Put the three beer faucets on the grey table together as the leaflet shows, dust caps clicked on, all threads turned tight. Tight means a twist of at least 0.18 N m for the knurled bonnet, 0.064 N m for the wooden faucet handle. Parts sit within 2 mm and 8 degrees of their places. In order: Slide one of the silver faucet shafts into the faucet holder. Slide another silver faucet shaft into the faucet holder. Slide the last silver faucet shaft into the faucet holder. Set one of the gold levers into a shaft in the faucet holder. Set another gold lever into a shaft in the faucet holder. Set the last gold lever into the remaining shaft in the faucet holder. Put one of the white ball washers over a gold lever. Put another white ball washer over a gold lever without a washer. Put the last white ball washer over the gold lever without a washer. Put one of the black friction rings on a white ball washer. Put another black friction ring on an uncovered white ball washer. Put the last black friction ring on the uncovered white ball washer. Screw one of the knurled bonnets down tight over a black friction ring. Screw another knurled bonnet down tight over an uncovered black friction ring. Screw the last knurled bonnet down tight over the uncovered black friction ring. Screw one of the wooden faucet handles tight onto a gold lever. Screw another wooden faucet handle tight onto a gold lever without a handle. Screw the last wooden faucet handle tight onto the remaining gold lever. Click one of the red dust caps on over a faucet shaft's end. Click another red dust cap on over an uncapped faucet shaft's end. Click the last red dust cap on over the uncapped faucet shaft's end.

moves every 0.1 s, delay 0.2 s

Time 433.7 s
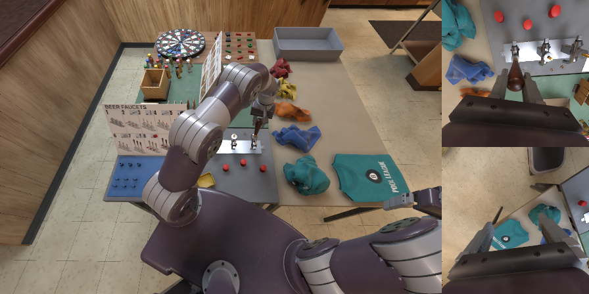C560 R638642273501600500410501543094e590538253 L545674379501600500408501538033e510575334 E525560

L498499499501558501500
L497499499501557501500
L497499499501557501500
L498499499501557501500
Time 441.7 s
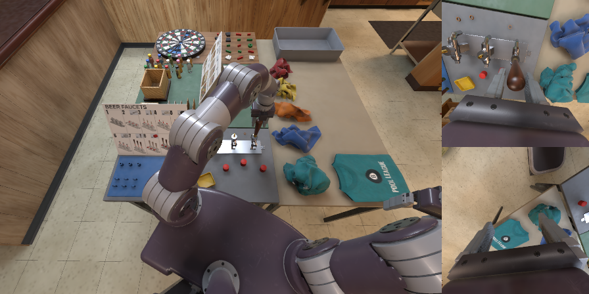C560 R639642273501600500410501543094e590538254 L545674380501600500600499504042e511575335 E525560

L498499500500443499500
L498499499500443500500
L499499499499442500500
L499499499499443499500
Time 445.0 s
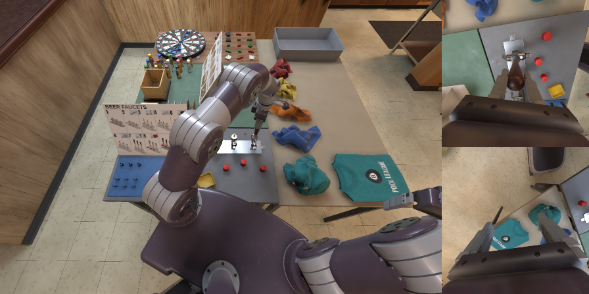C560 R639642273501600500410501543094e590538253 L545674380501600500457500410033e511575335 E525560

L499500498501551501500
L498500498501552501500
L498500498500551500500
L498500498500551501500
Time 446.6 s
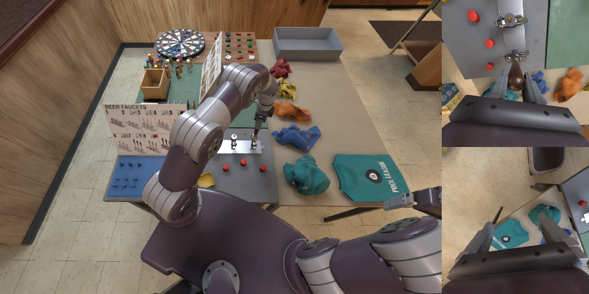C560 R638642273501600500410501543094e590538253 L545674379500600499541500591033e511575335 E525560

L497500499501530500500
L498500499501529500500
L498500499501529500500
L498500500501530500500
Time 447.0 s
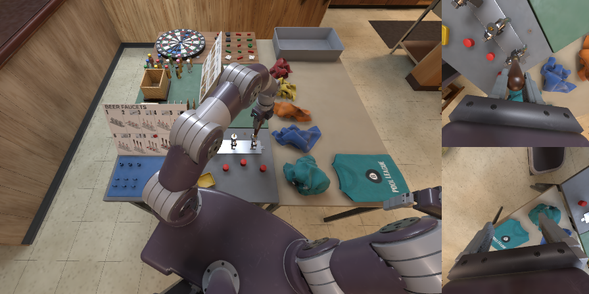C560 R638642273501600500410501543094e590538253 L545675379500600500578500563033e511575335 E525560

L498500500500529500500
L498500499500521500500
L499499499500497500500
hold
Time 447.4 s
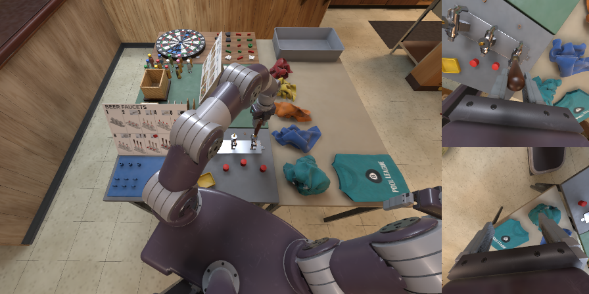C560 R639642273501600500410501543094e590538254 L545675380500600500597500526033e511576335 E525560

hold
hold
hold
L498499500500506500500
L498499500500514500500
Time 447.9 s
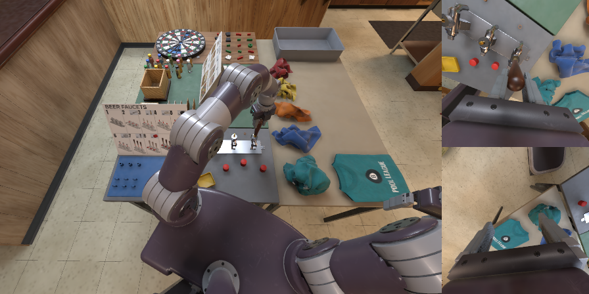C560 R639642273501600500410501543094e590538253 L545675380500600500595500531033e511576335 E525560

L498499499500517500500
L499499499500516500500
L499499499500510500500
hold
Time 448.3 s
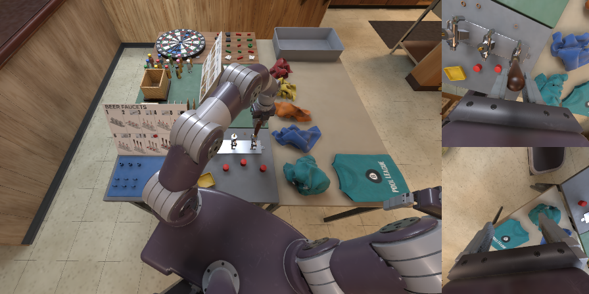C560 R639642273501600500410501543094e590538254 L545675380500600500599500513033e511576335 E525560

hold
L499499500500501500517
hold
hold
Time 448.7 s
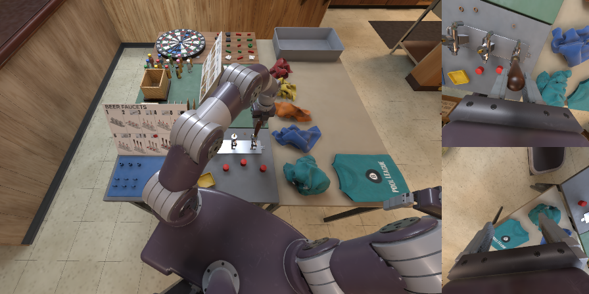C560 R639642273501600500410501543094e590538254 L545675380500600500600500507033e511576335 E525560

hold
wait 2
L498487499500493499500
L496475498500484499510
L489470494500475500500
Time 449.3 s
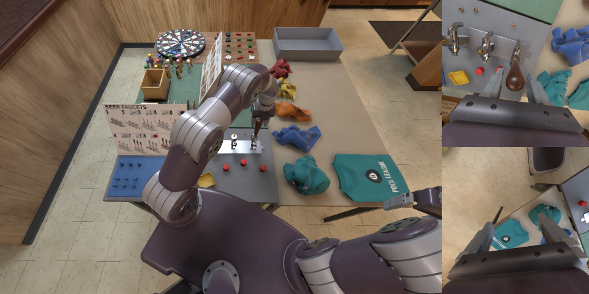C560 R639642273501600500410501543094e590538254 L545675380500600500600500506050e511576335 E525560

L478472489500469500500
L462484482500466500500
L450498475499464500500
L445507472499461500500
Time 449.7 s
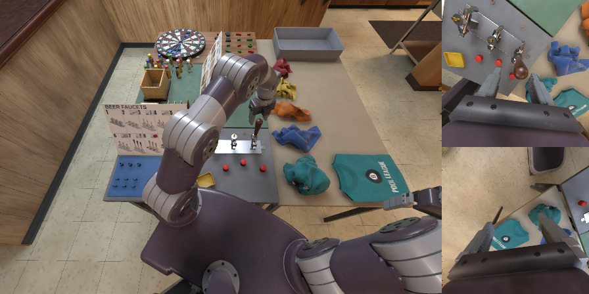C560 R639642273501600500410501543094e590538253 L540663377501600500591499541060e506566331 E525560

L445513473499458500500
L445517473499458500500
L445519473499459500500
L445519473499460500500
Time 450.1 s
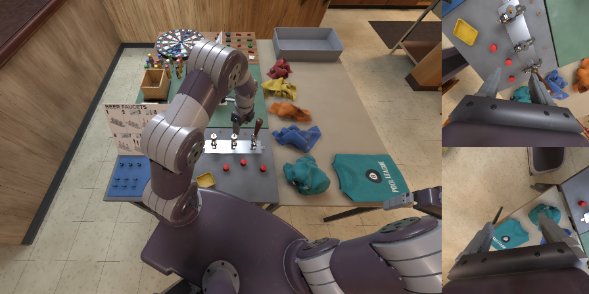C560 R639642273501600500410501543094e591538254 L519665367501600501553499585060e495556326 E525560

L446519473499461501500
L446519472499461501500
L446519472499461500500
L445520472500460500500
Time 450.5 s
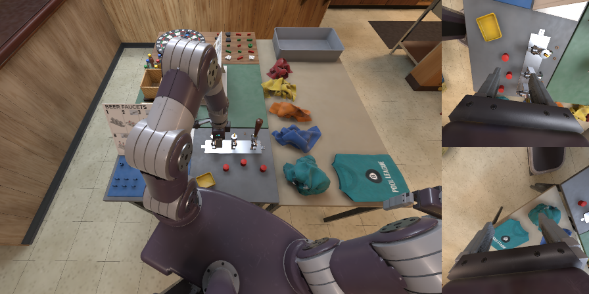C560 R639642273501600500410501543094e591538254 L495674355501600500495500600060e484554324 E525560

L446519473500460501500
L446519473499458501500
L449518474499457501500
L457514477500459501500
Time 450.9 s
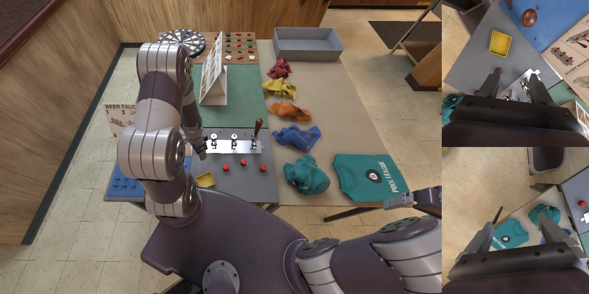C560 R639642273501600500410501543094e591538254 L473682344501600501439500579060e471557326 E525560

L467511482500463500500
L479508486500469500500
L489505491500476501500
L494503495499484501500
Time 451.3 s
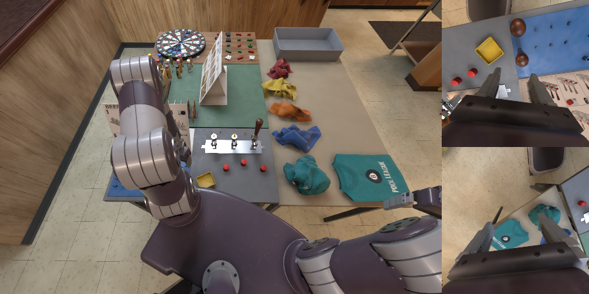C560 R639642273501600500410501543094e591538254 L455688335501600501405501530060e458562322 E525560

L496502497499491500500
L498501498500496500500
hold
hold
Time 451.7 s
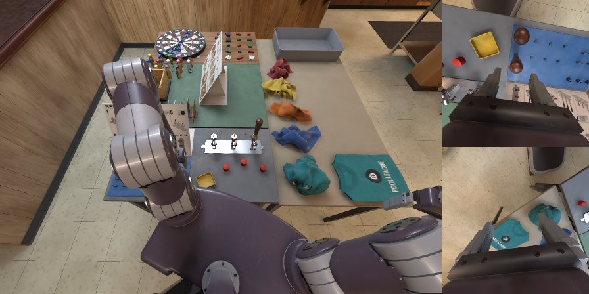C560 R639642273501600500410501543094e591538254 L452690333501600500400501504060e455563323 E525560

hold
hold
hold
L500500500
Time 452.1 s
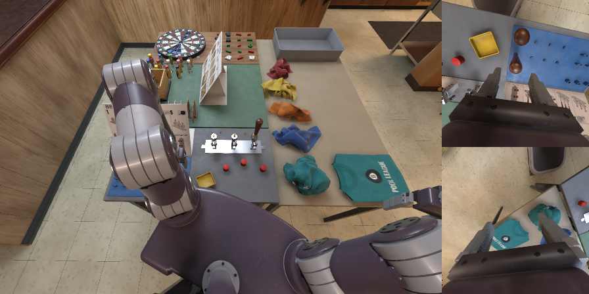C560 R639642273501600500410501543094e591538254 L452690333501600500400501503060e455563323 E525560

L501500500
hold
hold
hold
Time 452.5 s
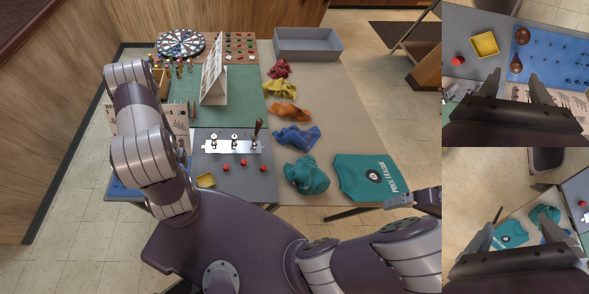C560 R639642273501600500410501543094e591538254 L452690333501600500400501503060e455563323 E525560

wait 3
L499511498500500500486
L498523496
L498527497500499500500
L499526498
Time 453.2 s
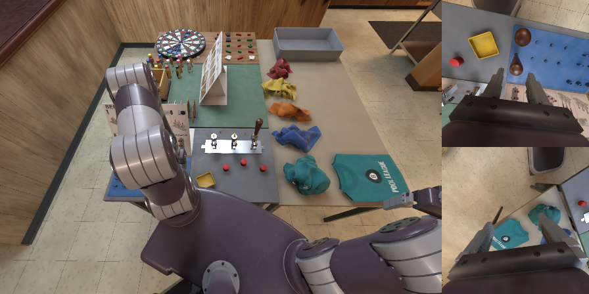C560 R639642273501600500410501543094e591538254 L452693333501600500400501503046e455565323 E525560

L499521499
L499513499500500501500
L500505499
hold
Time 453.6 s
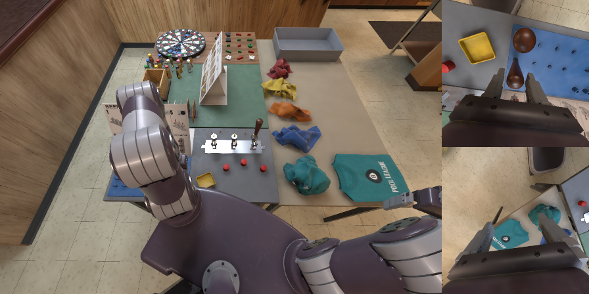C560 R639642273501600500410501543094e591538254 L452704332501600500400501502046e455577323 E525560

hold
L499499499501500500483
hold
hold
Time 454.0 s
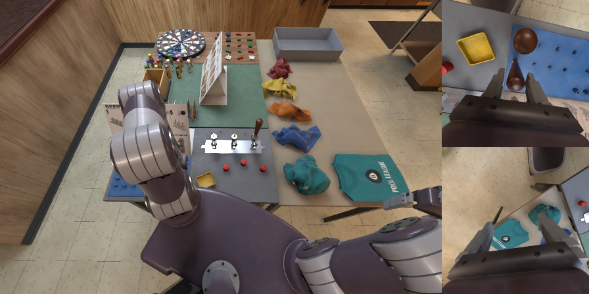C560 R639642273501600500410501543094e591538254 L452705332500600500400500502046e455578325 E525560

hold
hold
L500500499500500500495
hold
hold
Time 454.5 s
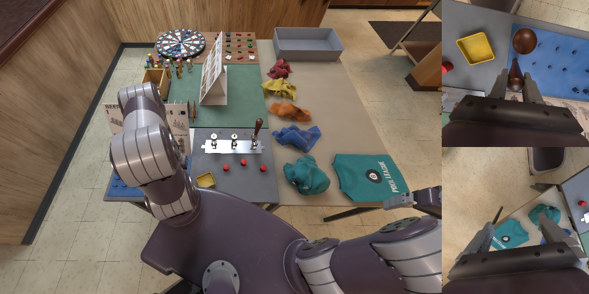C560 R639642273501600500410501543094e591538254 L452705332500600500400500502033e455578323 E525560

hold
L500489500
L501478500
L509472501
L519469502
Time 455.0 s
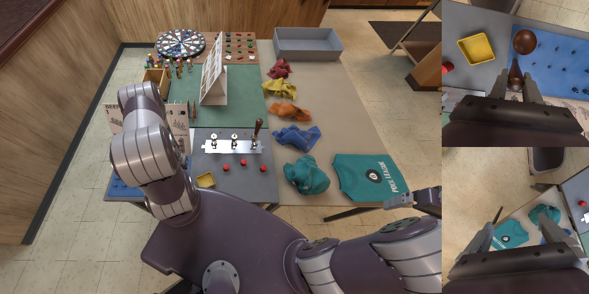C560 R639642273501600500410501543094e591538254 L452703332500600501400500502033e455576323 E525560

L529465506499500499500
L536464512
L533473515
L526482518
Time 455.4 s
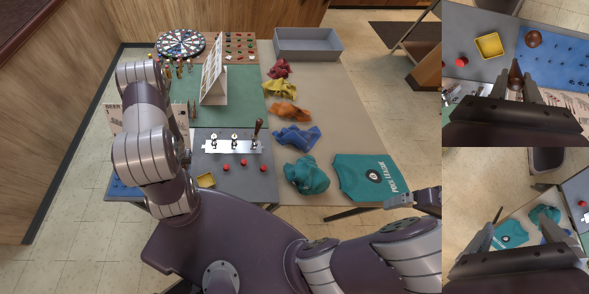C560 R639642273501600500410501543094e591538254 L459689334499600500400499502033e462562326 E525560

L522486520
L520488519
L515492515
L511495511
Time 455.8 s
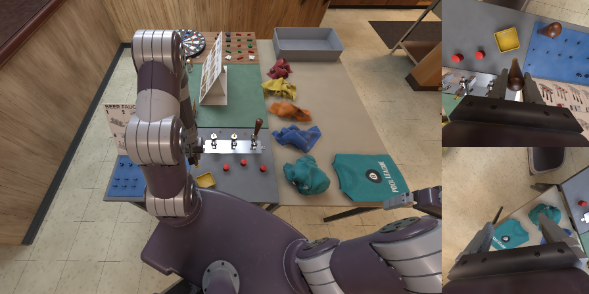C560 R639642273501600500410501543094e591538254 L471680341499600500400499502033e471553333 E525560

L509496509
L507496509
Re500500500 L507495510e506498499
L508495511e506499493
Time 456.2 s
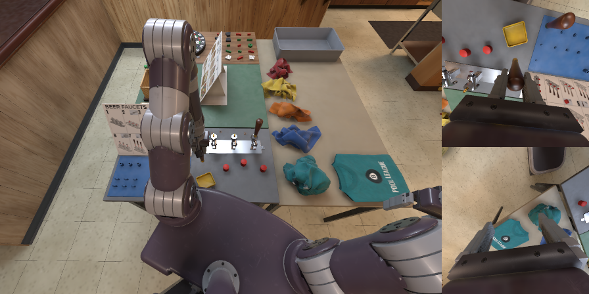C560 R639642273501600500410501543094e591538254 L477678346501600500400501502033e476551336 E525560

L507495509
L508494509
L514495515
L525491529500500499500
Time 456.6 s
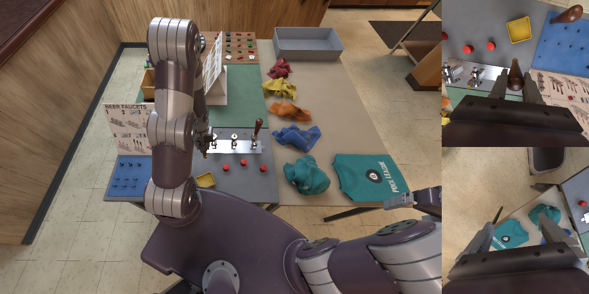C560 R639642273501600500410501543094e590538253 L481676350500600500400500502033e478551335 E525560

L534487539
L536486540
L533488537
L527489531
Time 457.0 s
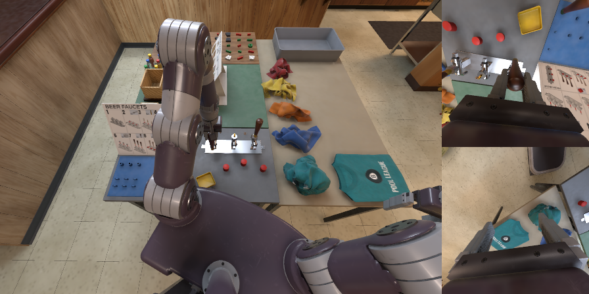C560 R639642273501600500410501543094e590538254 L491673362500600499400500502033e484552335 E525560

L521491524
L516493519
L511495513
L506497507
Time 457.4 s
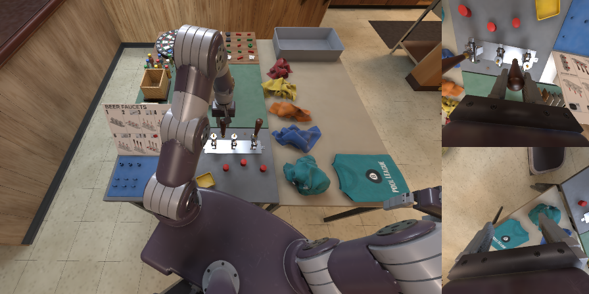C560 R639642273501600500410501543094e590538253 L504668376500600499400500502033e489556336 E525560

L502498503
hold
hold
hold
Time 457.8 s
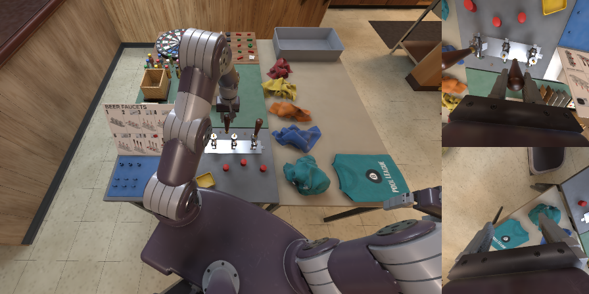C560 R639642273501600500410501543094e590538253 L507667381500600500400500502033e491557337 E525560

hold
hold
L498499499
hold
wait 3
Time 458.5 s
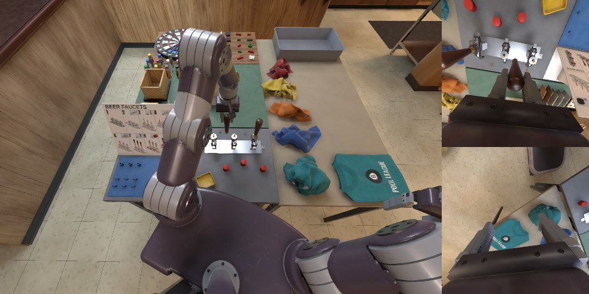C560 R639642273501600500410501543094e590538253 L507667381500600500400500502033e491557337 E525560

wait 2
L508500498
L517500497
L522501497
L521501498
L514503498
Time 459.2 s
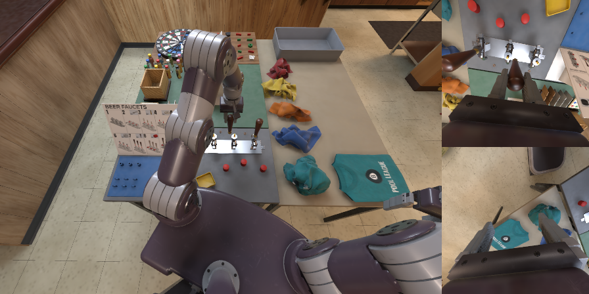C560 R639642273501600500410501543094e590538253 L512667380500600500400500502033e493558337 E525560

L506505499
hold
L499500499
hold
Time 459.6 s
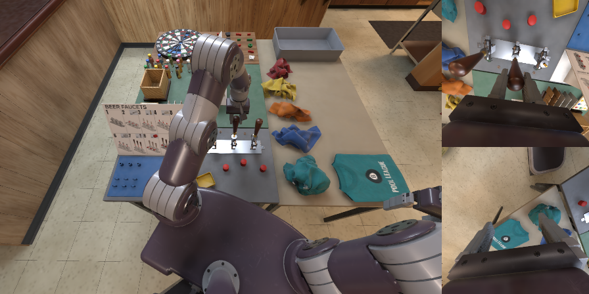C560 R639642273501600500410501543094e590538253 L517669380500600500400500502033e497560337 E525560

hold
hold
L499501500
L498503500
L498504499
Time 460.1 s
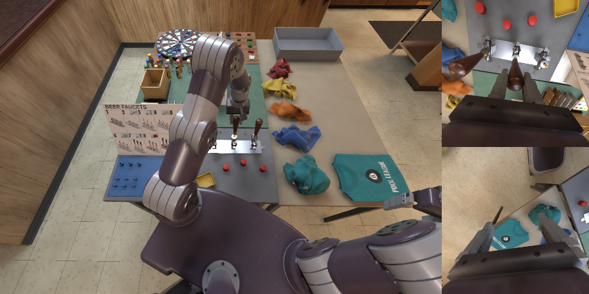C560 R639642273501600500410501543094e590538253 L518669380500600500400500502033e497560337 E525560

L499503499
L499503499
L499504499
L499504499
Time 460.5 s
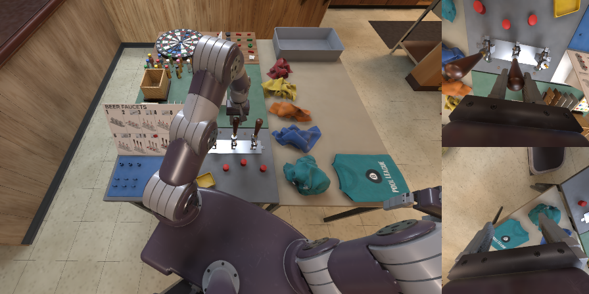C560 R639642273501600500410501543094e590538253 L518671380500600500400500502033e498561338 E525560

L499503499
hold
hold
L499502499500525500500
L499502499500549500500
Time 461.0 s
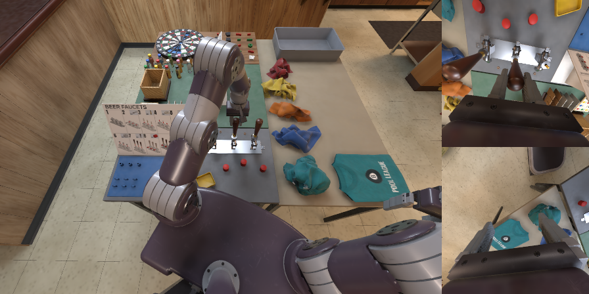C560 R639642273501600500410501543094e590538253 L518673380500600500400500502033e498562339 E525560

L499502499500557500500
L499502499500558501500
L499502499500559501500
L499502499500559501500
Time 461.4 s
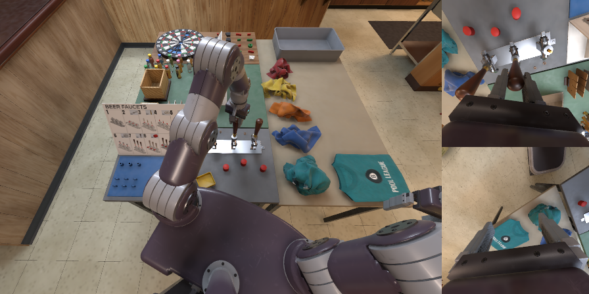C560 R639642273501600500410501543094e590538254 L518673380501600500417500556033e498563339 E525560

L499502499501559501500
L499502499501559500500
L499502499500558500500
L500502499501559501500
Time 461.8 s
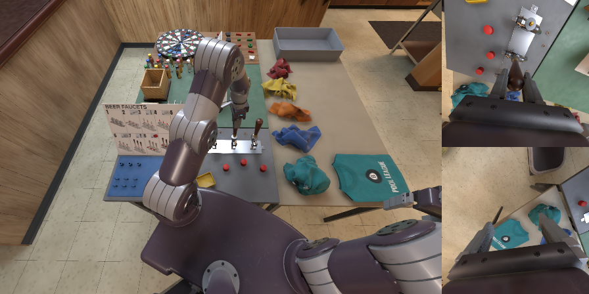C560 R639642273501600500410501543094e590538254 L518673380500600500492500600033e498563339 E525560

L500502498501558501500
L500502498500558500500
L500502498500559500500
L500502498500557500500
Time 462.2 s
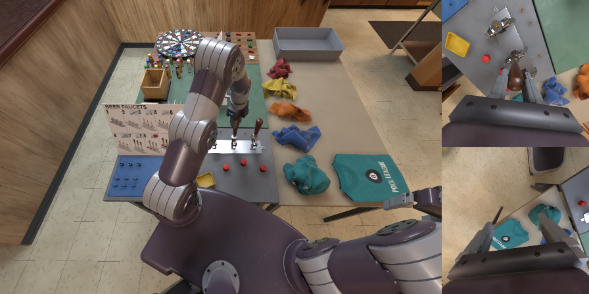C560 R639642273501600500410501543094e590538254 L518673380500600500572500570033e498563339 E525560

L499502497500548500500
L499502497500535500510
L499502498500520500509
L499502498500503500500
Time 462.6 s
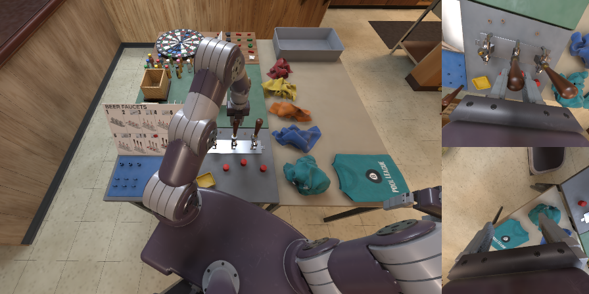C560 R639642273501600500410501543094e590538254 L518673380500600500600500495033e498563339 E525560

L499499499500476500500
L499499499500453500500
L499499499500444499500
L499499499500443499500
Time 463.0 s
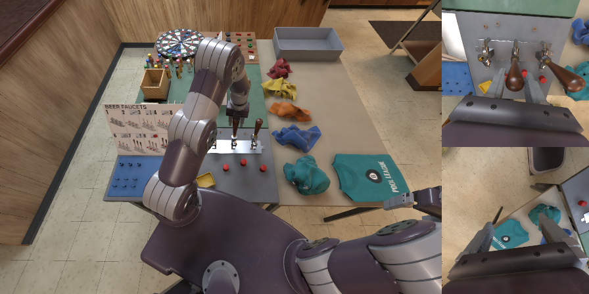C560 R639642273501600500410501543094e590538253 L518674380500600500600500494042e498563339 E525560

L499499500500441499500
L499499500500442500500
L499499499499443500500
L499499499499442499500
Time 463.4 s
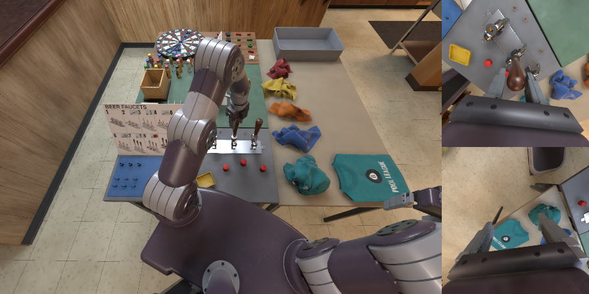C560 R639642273501600500410501543094e590538253 L518674380500600500568500573042e498563339 E525560

L499499499500442499500
L499499499500441500500
L498500499499442500500
L499500499500442499500
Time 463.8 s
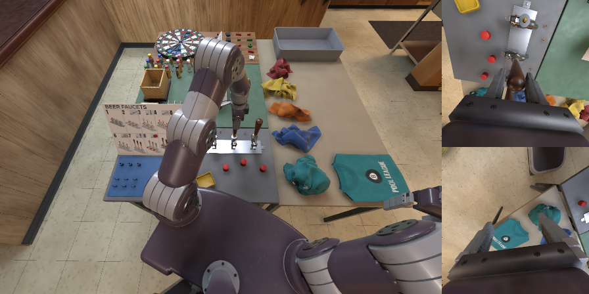C560 R639642273501600500410501543094e590538253 L518673380500600500487500599042e498563339 E525560

L499499499500442499500
L499499500500443499500
L499499500500442500500
L499499499499442500500
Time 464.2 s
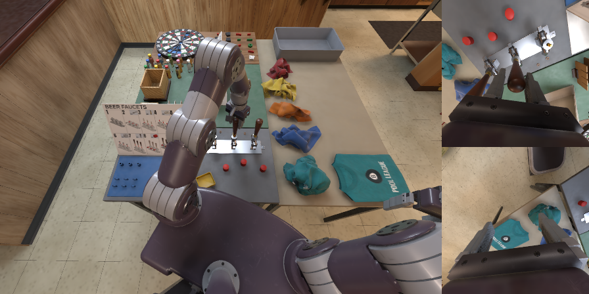C560 R639642273501600500410501543094e590538253 L518674380500600500415500553042e498563339 E525560

L499499499499443499500
L499499499500442499500
L499499499500442499500
L498500499500442500500
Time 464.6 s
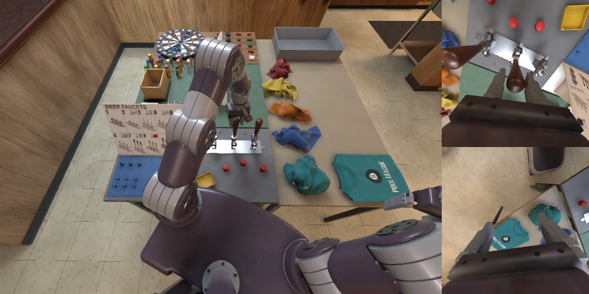C560 R639642273501600500410501543094e590538253 L518674380500600499405500467042e498563339 E525560

L498500500500443500500
L499499499500442499500
L499499499500442499500
L499499499500444500500
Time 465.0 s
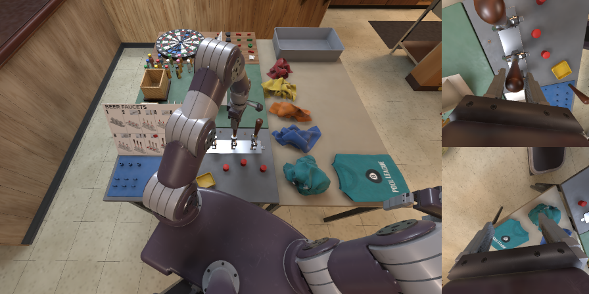C560 R639642273501600500410501543094e590538253 L518674380500600500466499406042e498563339 E525560

L499499500500453500500
L499499499500466500487
L499499499500481500500
L499500499500494500500
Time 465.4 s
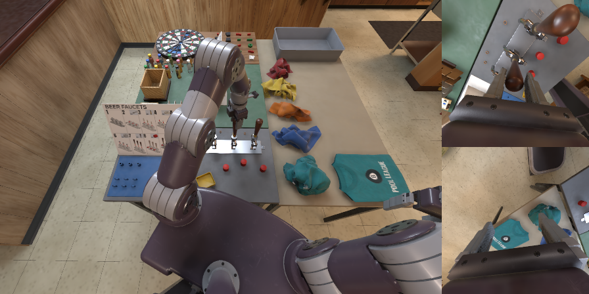C560 R639642273501600500410501543094e590538253 L518673380500600500545500411042e498563339 E525560

hold
L499499498501500500495
hold
hold
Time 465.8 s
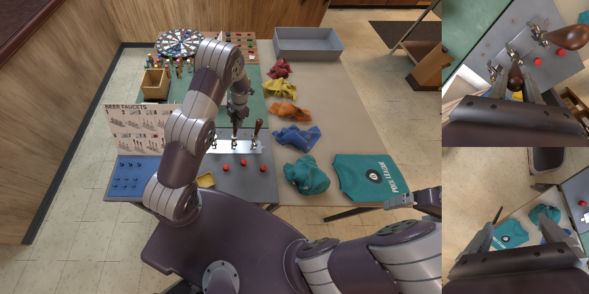C560 R639642273501600500410501543094e590538253 L518673380500600499560499420033e498563339 E525560

L499500498500525500500
L499500498500550500500
L499500498500557501500
L499500498501559501500
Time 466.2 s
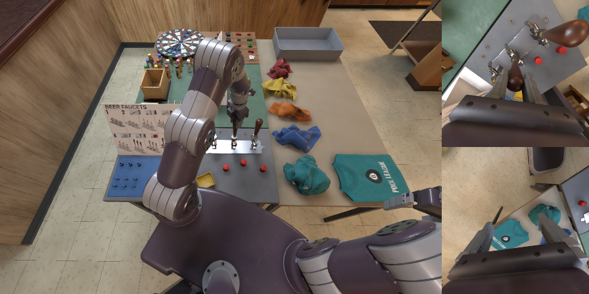C560 R639642273501600500410501543094e590538253 L518673380500600500547500412032e498563339 E525560

L499500499501560500500
L499500499500559500500
L500500498500559500500
L500499498501558500500
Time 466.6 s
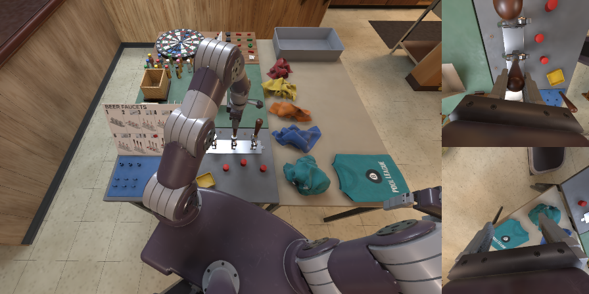C560 R639642273501600500410501543094e590538253 L518674380500600500463500407032e498563339 E525560

L499499499500559500500
L500499499500558500500
L500499498501557500500
L500499498501558500500
